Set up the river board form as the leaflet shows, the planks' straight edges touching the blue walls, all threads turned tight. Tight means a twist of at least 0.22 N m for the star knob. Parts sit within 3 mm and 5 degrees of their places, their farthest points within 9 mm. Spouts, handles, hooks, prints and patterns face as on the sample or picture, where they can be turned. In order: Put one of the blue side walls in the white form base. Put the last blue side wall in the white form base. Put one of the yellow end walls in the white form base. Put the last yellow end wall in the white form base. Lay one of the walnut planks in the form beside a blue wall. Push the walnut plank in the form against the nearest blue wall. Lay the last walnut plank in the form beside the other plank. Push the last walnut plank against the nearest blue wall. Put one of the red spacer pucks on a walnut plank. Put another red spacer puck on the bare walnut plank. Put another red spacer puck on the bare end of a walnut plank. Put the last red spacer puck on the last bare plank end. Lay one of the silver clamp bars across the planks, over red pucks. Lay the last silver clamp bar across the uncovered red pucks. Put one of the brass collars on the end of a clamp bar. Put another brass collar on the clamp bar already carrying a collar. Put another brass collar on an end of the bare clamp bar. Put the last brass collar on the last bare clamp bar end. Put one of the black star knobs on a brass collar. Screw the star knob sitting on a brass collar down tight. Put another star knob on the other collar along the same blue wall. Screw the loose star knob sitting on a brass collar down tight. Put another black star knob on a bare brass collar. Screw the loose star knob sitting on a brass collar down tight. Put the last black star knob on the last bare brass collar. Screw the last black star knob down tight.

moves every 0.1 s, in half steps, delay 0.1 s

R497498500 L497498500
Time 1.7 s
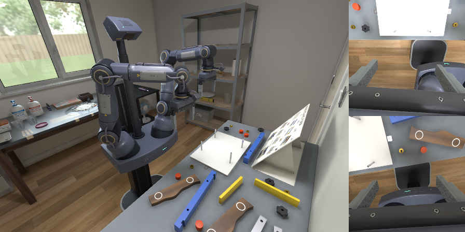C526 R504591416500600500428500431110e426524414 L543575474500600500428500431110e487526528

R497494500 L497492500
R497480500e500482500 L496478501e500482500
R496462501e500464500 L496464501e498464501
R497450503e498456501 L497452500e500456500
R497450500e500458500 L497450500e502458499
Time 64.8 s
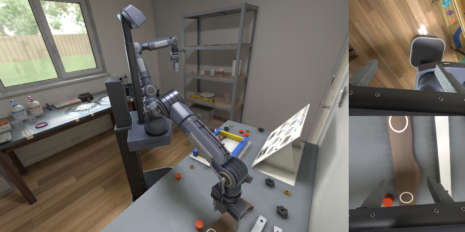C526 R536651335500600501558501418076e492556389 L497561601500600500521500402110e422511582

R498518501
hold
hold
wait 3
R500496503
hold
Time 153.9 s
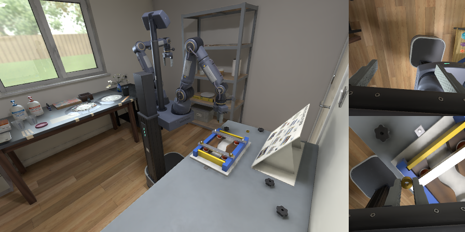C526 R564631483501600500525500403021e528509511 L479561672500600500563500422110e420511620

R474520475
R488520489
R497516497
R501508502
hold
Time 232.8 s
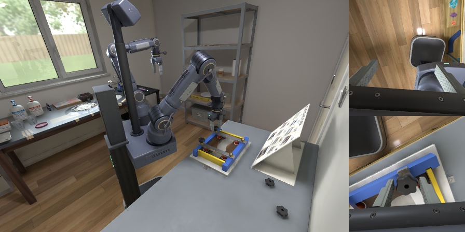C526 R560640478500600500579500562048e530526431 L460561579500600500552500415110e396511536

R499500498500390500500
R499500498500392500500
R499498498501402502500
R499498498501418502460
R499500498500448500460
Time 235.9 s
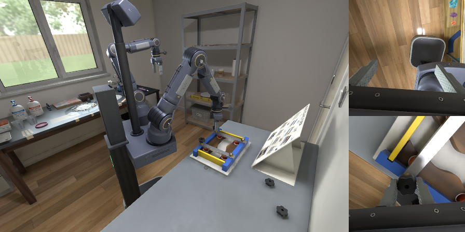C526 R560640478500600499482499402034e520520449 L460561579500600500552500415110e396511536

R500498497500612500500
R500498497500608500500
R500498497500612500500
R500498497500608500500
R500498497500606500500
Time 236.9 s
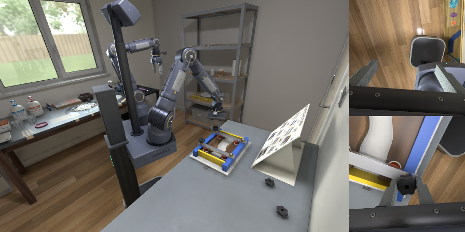C526 R560640479499600500404499526034e512521465 L460561579500600500552500415110e396511536

hold
hold
R497500500
hold
hold
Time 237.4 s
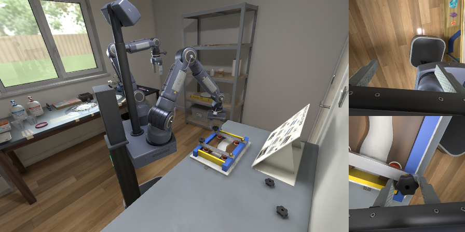C526 R560640478500600500404500527048e512520465 L460561579500600500552500415110e396511536

hold
R499498498500466500500
R499498498500432500500
R500498497500408500500
R499500498500398500500
R499500498502392499500
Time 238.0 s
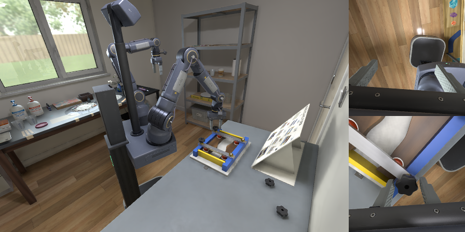C526 R560640478499600499404499474048e515520459 L460561579500600500552500415110e396511536

R499498498502390499500
R499498498500392500500
R499500498498390501500
R499498498500390500500
R499498498500390500500
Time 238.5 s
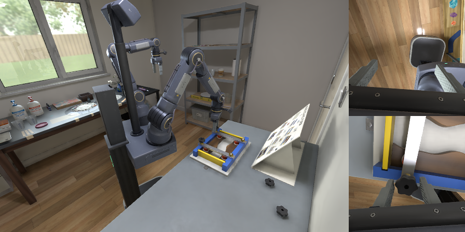C526 R560640478500600499474499403048e520520449 L460561579500600500552500415110e396511536

R499498498500390500500
R499498498500390500500
R499500498500390500500
R499500498500390500500
R499500498500390500500
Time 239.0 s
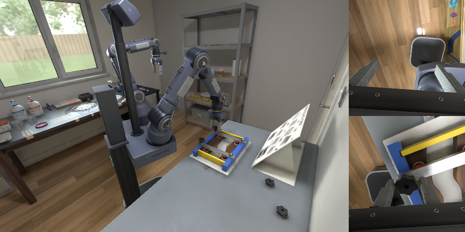C526 R560640478500600500571500429048e525522440 L460561579500600500552500415110e396511536

R499498498500392500500
R499498498500390500500
R499498498500392500500
R499500498500390500500
R497500500500390500500
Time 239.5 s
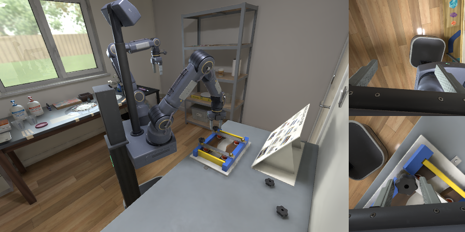C526 R560640478500600500597500525048e529525433 L460561579500600500552500415110e396511536

R497498500500392500500
R499498498500390500500
R499500498500390500500
R499500498500394500500
R497500500500402500500
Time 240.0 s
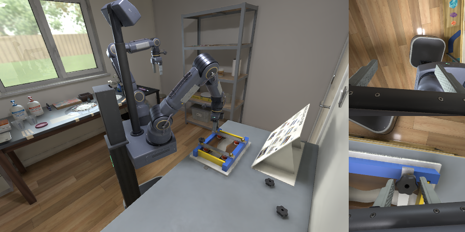C526 R560640478500600500528500596048e532529427 L460561579500600500552500415110e396511536

R499498498500418500460
R499498498500446500460
R499498498500474500460
hold
hold
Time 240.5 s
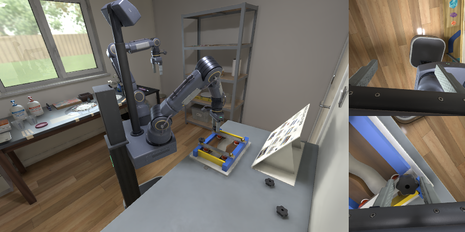C526 R560640478500600500475500597041e534530425 L460561579500600500552500415110e396511536

R499500498500500500465
hold
hold
hold
R499500498500536500500
R499500498500574500500
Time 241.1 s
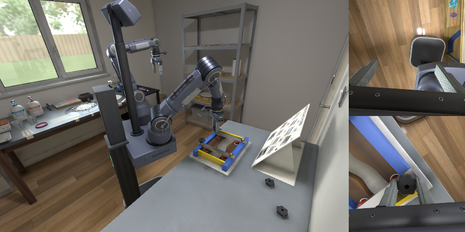C526 R560640478500600500485500599034e533530425 L460561579500600500552500415110e396511536

R499500498500596500500
R499500498500604500500
R499500498500610500500
R499500498500610500500
R499500498500610500500
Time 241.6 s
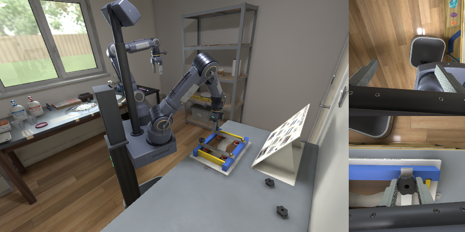C526 R560640478500600500574500568034e530526431 L460561579500600500552500415110e396511536

R499500498500610500500
R499500498500610500500
R499500498500608500500
R499500498500610500500
R499500498500610500500
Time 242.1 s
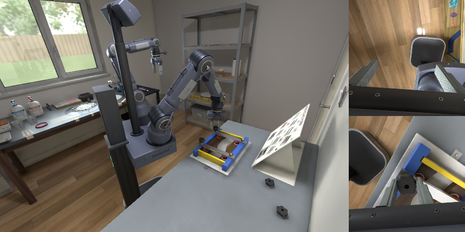C526 R560640478500600500596500471034e526523438 L460561579500600500552500415110e396511536

R499500498500612500500
R499500498500608500500
R499500498500608500500
R499500498500610500500
R499500498500610500500
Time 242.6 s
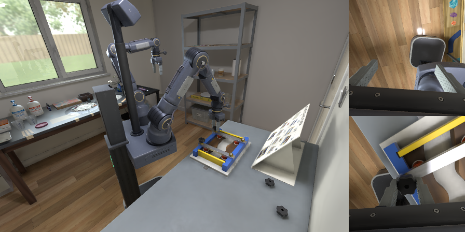C526 R560640478500600500522500402034e522521446 L460561579500600500552500415110e396511536

R499500498500608500500
R499500498500608500500
R499500498500608500500
R499500498500610500500e486500530
R499500498500608500500
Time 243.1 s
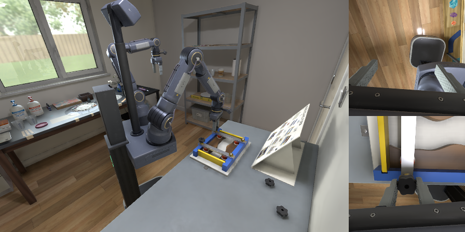C526 R560640478500600500427500431034e517520455 L460561579500600500552500415110e396511536

R499500498500610500500
R499500498500608500500
R499500498500598500500
R499500498500584500514
R499500498500548500500
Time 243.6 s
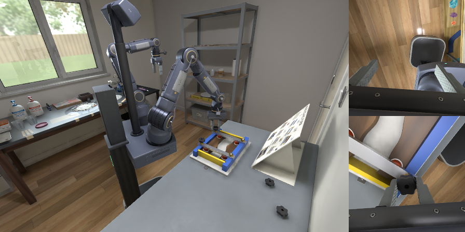C526 R560640479500600500402500519034e513520464 L460561579500600500552500415110e396511536

hold
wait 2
R499500498500500500500
hold
hold
R499498498500466500500
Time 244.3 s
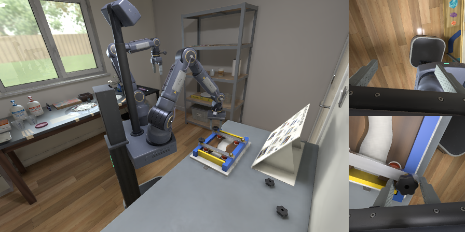C526 R560640479500600500404500527048e512521465 L460561579500600500552500415110e396511536

R497498497500432500500
R499498496500408500500
R500498497500396500500
R500498500500392500500
R499500498500390500500
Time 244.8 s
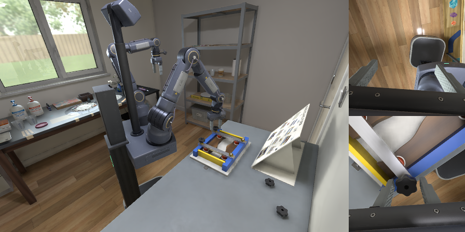C526 R560640478500600499411500455048e517520457 L460561579500600500552500415110e396511536

R499500498501388502500
R499498498501390502500
R499498498502392499500
R499498498500392500500
R499500498500392500500
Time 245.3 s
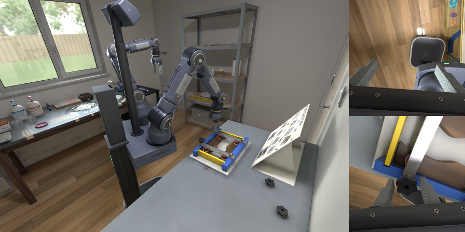C526 R560640478500600500495500400048e522521447 L460561579500600500552500415110e396511536

R499500498500390500500
R499498498500392500500
R499498498500390500500
R499500498500390500500
R499500498500390500500
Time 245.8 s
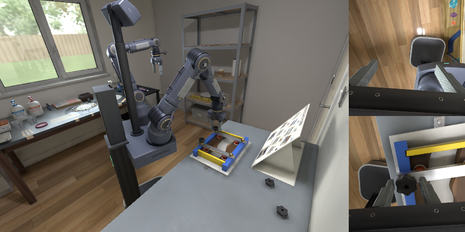C526 R560640478500600500583500445048e526523439 L460561579500600500552500415110e396511536

R499498498500388500500
R497498500500390500500
R497500500500390500500
R499500498500390500500
R499498498500392500500
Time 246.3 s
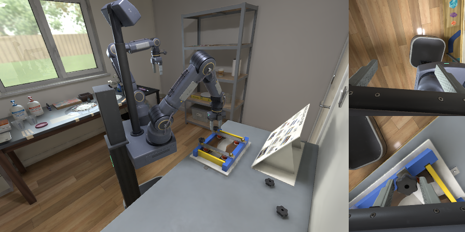C526 R560640478500600500589500545048e530526432 L460561579500600500552500415110e396511536

R499498498500390500500
R499500498500390500500
R499500498500392500500
R497498500500404500500
R497498500500422500460
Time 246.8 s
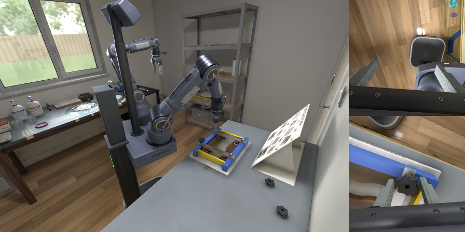C526 R560640478500600500508500600048e533530426 L460561579500600500552500415110e396511536

R499500498500450500460
R499500498500474500460
R499498498500490500500
R499498498500498500465
hold
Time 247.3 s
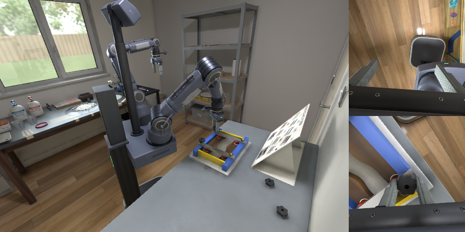C526 R560640478500600500474500597034e534531425 L460561579500600500552500415110e396511536

hold
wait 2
R499498498500542500500
R499498498500584500500
R499498498502604499500
R499498498502608499500
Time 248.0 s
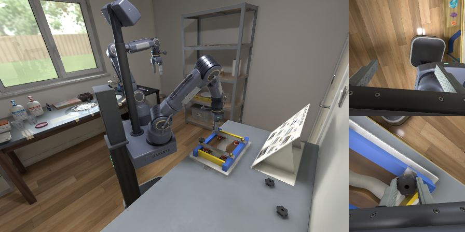C526 R560640478500600500526500597034e532529428 L460561579500600500552500415110e396511536

R499498498502608499500
R499498498502608499500
R499498498502610499500
R499498498502612499500
R499498498500608500500
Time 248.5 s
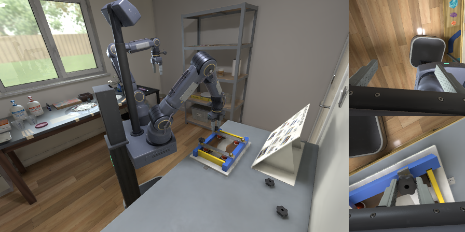C526 R560640478500600500596500527034e529525434 L460561579500600500552500415110e396511536

R499498498500610500500
R499498498499608498500
R499498498499612498500
R499498498499612498500
R499498498499608498500
